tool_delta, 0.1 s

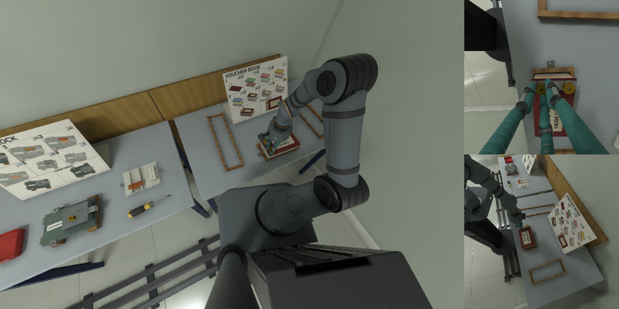R 210 722 419, 0 100 -1, -89 1 45, 23. Base. Camera 805, 0 88 47, 100 0 0

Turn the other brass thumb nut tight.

R500499500501500554494 B500500500
